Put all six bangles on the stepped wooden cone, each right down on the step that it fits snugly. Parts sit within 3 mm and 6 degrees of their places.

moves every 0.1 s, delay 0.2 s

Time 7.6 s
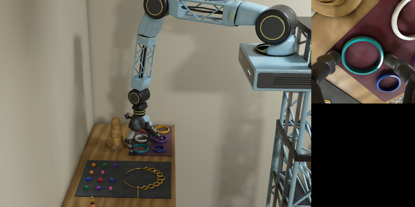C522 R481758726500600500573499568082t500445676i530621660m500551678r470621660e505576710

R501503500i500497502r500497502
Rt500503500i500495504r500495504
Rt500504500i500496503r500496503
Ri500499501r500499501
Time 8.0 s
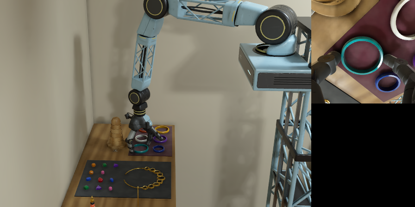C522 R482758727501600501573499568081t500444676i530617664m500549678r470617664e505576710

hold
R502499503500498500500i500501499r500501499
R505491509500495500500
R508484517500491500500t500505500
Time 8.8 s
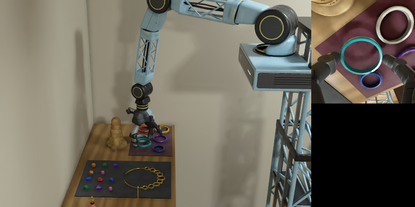C522 R486752736500600501559499581080t500445676i530611668m500548678r470611668e510570718

R515501531500485500500
R514505528500487500500
R511509523500490500500
R508509515500494500500t500503500m500496500
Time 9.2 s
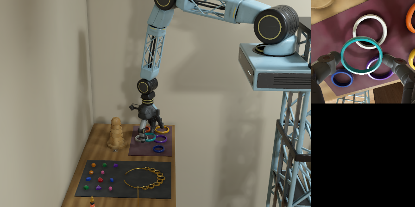C522 R493752749500600501540499592080t500445676i530610669m500548678r470610669e518571729

R504505507500497500500t500499500m500499500
R501502501502499504500m500501500
R502501499504500511500t500499500
R503501499506500516500t500499500m500501500
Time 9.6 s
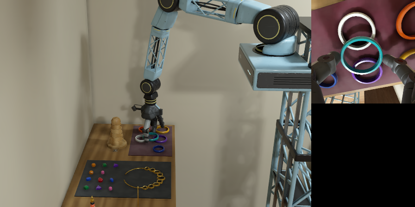C522 R495755753498600502534499594081t500444676i530610669m500549678r470610669e521574733

R504501499506500518500t500498500m500501500e512499513
R503502499506500519500t500496500m500504500e513504514
R503502498506500519500t500492500i500506496m500509500r500506496
R503502498506500519500t500494500i500510492m500509500r500510492
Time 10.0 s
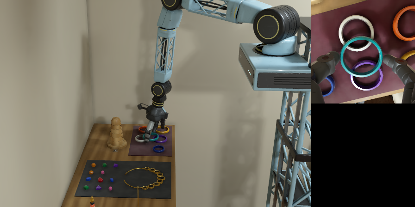C522 R495755753474596510534499594085t500442676i530610669m500550678r470610669e526573738

R503502499507500519500t500497500i500510492r500510492
R503503499505500515500i500508493r500505496
Rt500501500i500510492r500506495
Rr500505496
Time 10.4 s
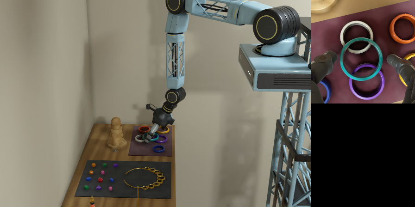C522 R496756753452586518534499594098t500437676i530616664m500559678r470616664e531580744

Ri500505496r500505496
Ri500502498r500505496
R500500499r500504496
Ri500501499r500503497
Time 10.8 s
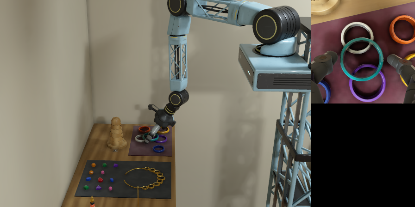C522 R496756753451585519534499594097t500438676i530624657m500559678r470621660e532581745

R499499498t500504500i500502498m500497500
Rt500507500m500494500
Rt500510500m500490500
Rt500510500m500489500
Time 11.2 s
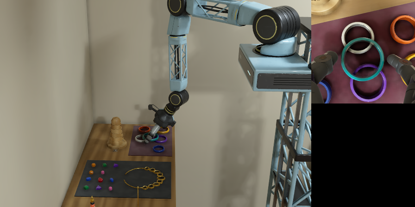C522 R496756752451585519534499594093t500440676i530622659m500557678r470624657e532581745

Rt500508500m500495500
Rt500498500m500497500
Rt500500501i500500499m500492499r500496503
Rt500501500i500497503m500490499r500493506
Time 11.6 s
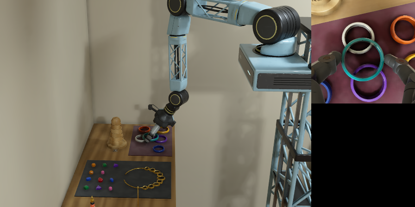C522 R496756752451585519534499594082t500446676i530622660m500551678r470624657e532581745

R499493500500501500500t500504500i500495504r500492506
R498481499500503500500i500495504m500493500r500492506
R493467497501505500500r500492506
R488458495501507500500i500495503r500492505
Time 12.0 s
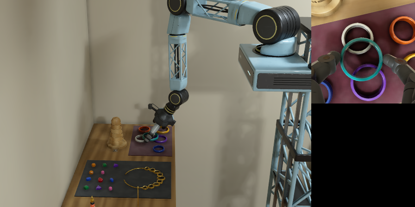C522 R495752752451585520536499593081t500444676i530616664m500548678r470616664e532577744

R481453493500508500500i500497502r500492505
R477453492500508500500i500497502r500492505
R472455491500506500500i500495503
R466459489500503500500
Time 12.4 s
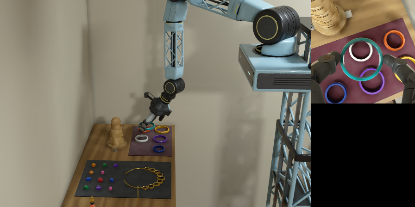C522 R488733750453585525546499589081t500445676i530612667m500548678r470607670e527559736

R461464488
R457470487i500496502r500498501
R454478487e480483465
R452488486i500496502e477493465
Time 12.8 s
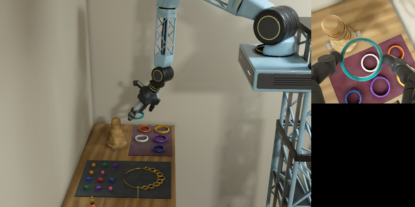C522 R472718745454585527548499588081t500445676i530607670m500548678r470604672e522545724

R456497487e478504470
R465504489e482509477
R478505493e488508485
R490502497e495504494
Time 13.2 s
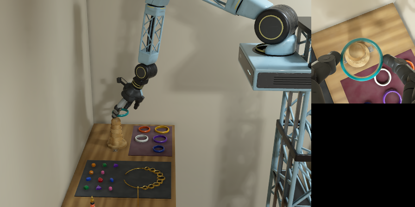C522 R454716740454585526548499588081t500445676i530603672m500548678r470602672e513544712

Re499501499
hold
hold
R500510501
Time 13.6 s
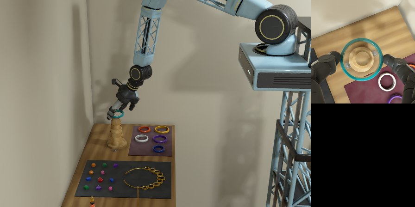C522 R452716740454585527548499588081t500445676i530603672m500548678r470602672e512545710

R500521503
R501533502
R500540501
R501544500
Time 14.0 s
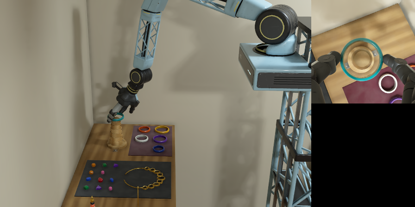C522 R452724740454585527548499588081t500445676i530603672m500548678r470602672e510553712

R501544500
R500544500
R500542500
R500530500
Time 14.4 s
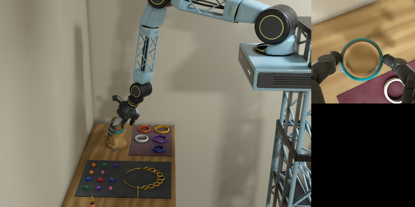C522 R452743740454585526548499588081t500445676i530603672m500548678r470602672e508571714

R501517500
R501511500
R501511500
R500510500
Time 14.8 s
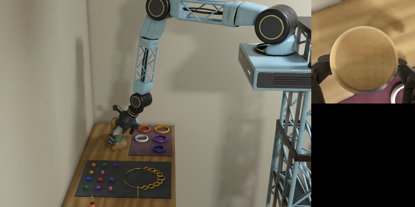C522 R452753740454585527548499588080t500444676i530603672m500548678r470602672e508581715

R500507500t500503500m500495500
R500504500t500501500m500498500
Rt500499500m500501500
hold
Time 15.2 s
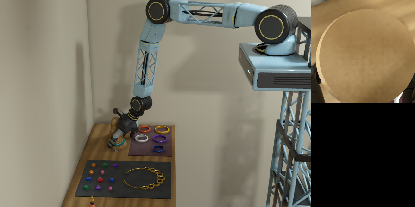C522 R452756740454585526548499588081t500444676i530603672m500549678r470602672e508584716

Rt500499500m500501500
Rt500498500m500501500
Rt500496500m500504500
Rt500492500i500507496m500510500r500507496
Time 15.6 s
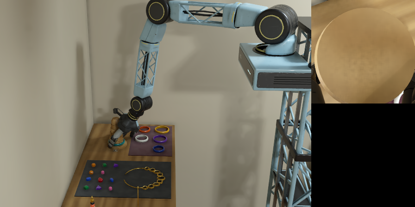C522 R452756740454585526548499588083t500443676i530603672m500550678r470602672e508584716

Rt500489500i500514491m500512500r500514491
Rt500489500i500515490m500508500r500517488
Ri500514490r500514490
Rt500500499i500509493r500509493
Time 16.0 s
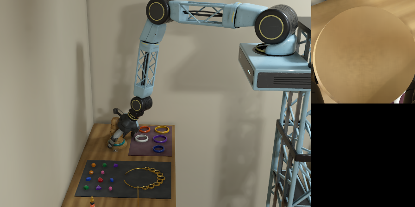C522 R452756740454585526548499588103t500434676i530614665m500560679r470614665e508584716

Rt500504500i500506495r500506496
Rt500505500
Ri500503497r500502498
Rt500502500
hold
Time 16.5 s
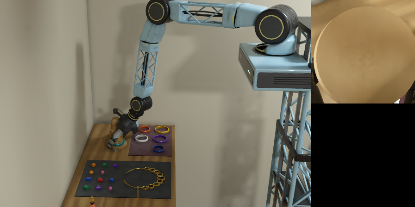C522 R452756740454585527548499588102t500436676i530622660m500561678r470624657e507584715

R501498500i500504496
R510491498
R521482496e502478502
R533476501e508471510
R541475508500501499500t500502500i500503497m500499499
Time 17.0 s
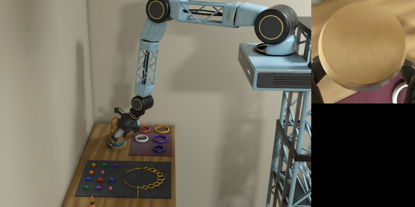C522 R456752739454585527548499588101t500436676i530622660m500561678r470624657e508580716

R544478518499503498500m500501499
R541481522498505497500t500507501i500502498m500490500r500498502
R532487519497510496500t500501500i500503497m500498500r500501500
R521492514497515496500m500498500
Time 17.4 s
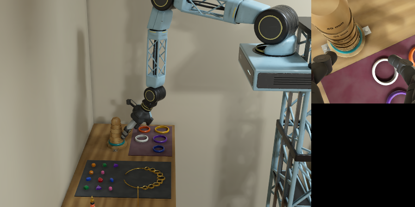C522 R473743745457586528551498586098t500438676i530621660m500559678r470624657e515568724

R514495510497518496500t500508500i500502498m500487500r500497503
R512495509497519496500t500499500i500504496m500501500r500499500
R512495510497519496500t500501500m500499500
R512496510497519496500m500507500r500502498
